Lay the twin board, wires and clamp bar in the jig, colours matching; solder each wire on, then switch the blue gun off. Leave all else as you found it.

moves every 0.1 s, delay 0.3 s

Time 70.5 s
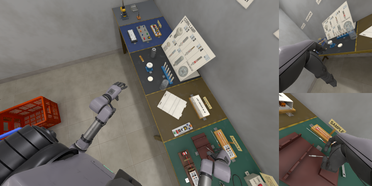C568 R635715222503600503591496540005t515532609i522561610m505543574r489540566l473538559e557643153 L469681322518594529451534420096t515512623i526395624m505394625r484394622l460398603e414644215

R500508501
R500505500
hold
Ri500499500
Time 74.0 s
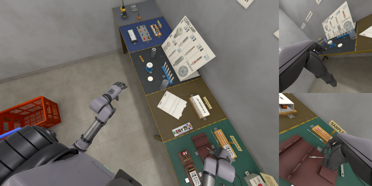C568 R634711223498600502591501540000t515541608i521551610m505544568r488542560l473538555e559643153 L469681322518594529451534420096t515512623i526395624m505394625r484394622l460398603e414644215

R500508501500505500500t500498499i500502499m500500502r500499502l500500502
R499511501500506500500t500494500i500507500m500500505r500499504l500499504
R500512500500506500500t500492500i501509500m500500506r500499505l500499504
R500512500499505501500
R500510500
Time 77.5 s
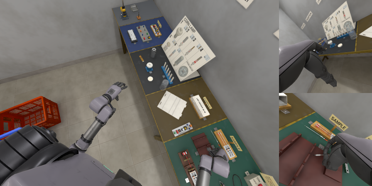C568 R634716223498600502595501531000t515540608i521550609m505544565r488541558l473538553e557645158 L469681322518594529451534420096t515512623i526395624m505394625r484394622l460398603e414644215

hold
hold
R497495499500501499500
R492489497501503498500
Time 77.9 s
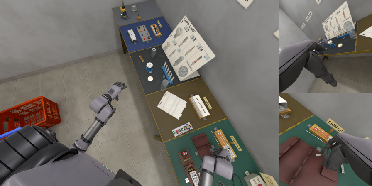C568 R634711223498600502595501531000t515540608i521550609m505545565r488542557l473539552e558644155 L469681322518594529451534420096t515512623i526395624m505394625r484394622l460398603e414644215

R483483494503505495500
R476482492505506491500
R470484489507508486500
R466488487509510483500
R461494487510512485500
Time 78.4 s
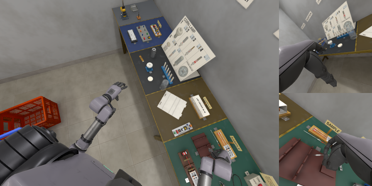C568 R631707222502600504596498527000t515540608i521550609m505545565r488542557l473539552e555643151 L469681322518594529451534420096t515512623i526395624m505394625r484394622l460398603e414644215

R457498486510514490500
R456501486505514502500
R457503486500514514500
R462508488496513520500
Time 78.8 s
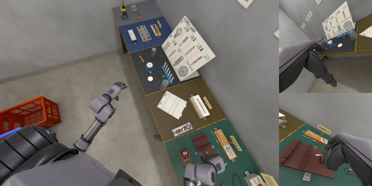C568 R618701217523596513596475512000t515540608i521550609m505545565r488542557l473539552e537642143 L469681322518594529451534420096t515512623i526395624m505394625r484394622l460398603e414644215

R466513489495511521500
R472519491495508516500
R479521493497505510500
R487520496498503505500
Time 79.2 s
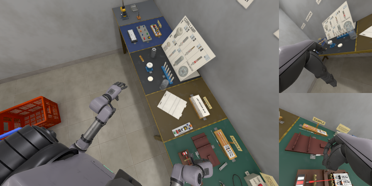C568 R601703211514598511599487492000t515540608i521550609m505545565r488542557l473539552e521642144 L469681322518594529451534420096t515512623i526395624m505394625r484394622l460398603e414644215

R495514499
R499508500
hold
hold
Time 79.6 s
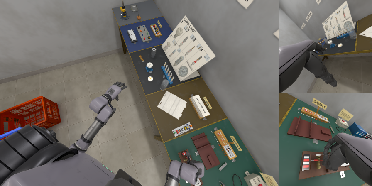C568 R591711208498600506599503483000t515540608i521550609m505545565r488542557l473539552e516642148 L469681322518594529451534420096t515512623i526395624m505394625r484394622l460398603e414644215

hold
hold
R501503500
R501505499
R501506499
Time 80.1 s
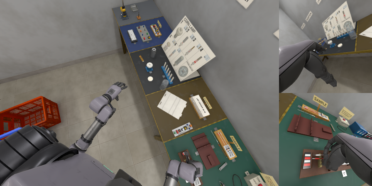C568 R590713208498600506598503483000t515540608i521550609m505545565r488542557l473539552e516643148 L469681322518594529451534420096t515512623i526395624m505394625r484394622l460398603e414644215

R500506499
hold
hold
hold
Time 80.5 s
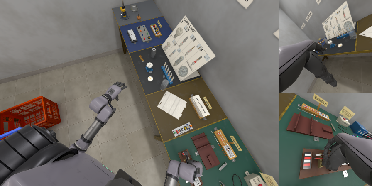C568 R591715207498600506598503483000t515540608i521550609m505545565r488542557l473539552e517643148 L469681322518594529451534420096t515512623i526395624m505394625r484394622l460398603e414644215

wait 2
Rt500501500i500499500
Rt500499500i500501500
hold
Rt500498500i500502500
Rt500498500
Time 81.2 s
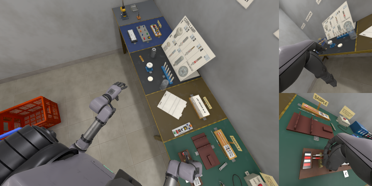C568 R591715207498600506598503483000t515540608i521550610m505545565r488542557l473539552e517643149 L469681322518594529451534420096t515512623i526395624m505394625r484394622l460398603e414644215

Rt500496500i500503500
Rt500493500i501508500m500500502r500499502l500499502
Rt500495500i501508500m500500503r500499505l500499504
Rm500497507r500498506l500499505
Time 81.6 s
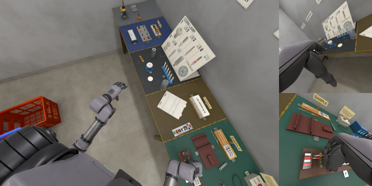C568 R591715207498600506598503483000t515538608i521552609m505545565r488542557l473539552e517643149 L469681322518594529451534420096t515512623i526395624m505394625r484394622l460398603e414644215

Rm500498508r500499505l500499505
Rm500500506r500499504
Rm500501507l500500502
R500500500m500502506
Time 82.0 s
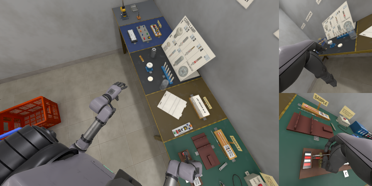C568 R591715207498600506598503483003t515533608i522560609m505543569r489540563l473538556e517643149 L469681322518594529451534420096t515512623i526395624m505394625r484394622l460398603e414644215

R500499500m500502505
R500495500m500502504
R500489499
R500481498m500499497
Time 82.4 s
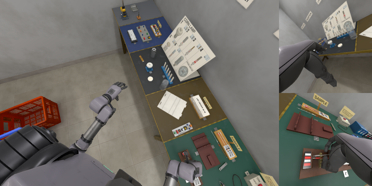C568 R591715207498600506598503483004t515533608i522560609m505543577r489540566l473538559e516643149 L469681322518594529451534420096t515512623i526395624m505394625r484394622l460398603e414644215

R499476496m500499495
R499477495m500499495
R499482496
R500490498
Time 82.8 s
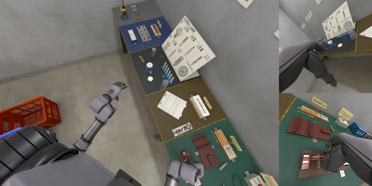C568 R590709207498600506598503483005t515533608i522560609m505544578r489540566l473538559e516642147 L469681322518594529451534420096t515512623i526395624m505394625r484394622l460398603e414644215

hold
hold
Rt509498508i499493501m500496495r500498494l500499495
Rt512508506m500499492
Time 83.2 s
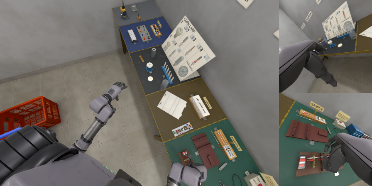C568 R590703205498600506598503483004t515533608i522560609m505543574r489540566l473538559e515640144 L469681322518594529451534420096t515512623i526395624m505394625r484394622l460398603e414644215

Rt513514501i500493501m500499492r500498494l500499496
Rt512524491i499493500m500499494
Rt510525488i499493500
Rt508523487i499493500
Rt505522487i499493500
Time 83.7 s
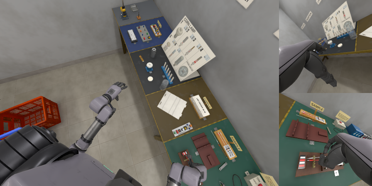C568 R590703205498600506598503483000t526538614i521553611m505542567r489538560l473537554e515641144 L469681322518594529451534420096t515512623i526395624m505394625r484394622l460398603e414644215

Rt503516489i500493500
Ri499493499
Ri499496500
Rt500502499i500499502
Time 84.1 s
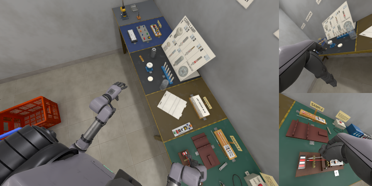C568 R590703205498600506598503483000t538566600i521546612m505540564r489537559l473536554e515641144 L469681322518594529451534420096t515512623i526395624m505394625r484394622l460398603e414644215

Ri500501503
Ri500502503
Rt500500501i500507505
Ri500507505
Ri500507505
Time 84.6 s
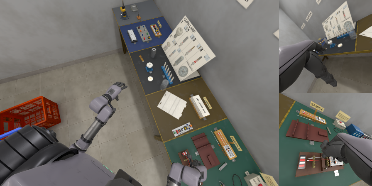C568 R590703205498600506598503483000t540576593i520541614m505540564r489537559l473536554e515641144 L469681322518594529451534420096t515512623i526395624m505394625r484394622l460398603e414644215

Ri500505503
Rt500500501i500504503
Ri500504503
hold
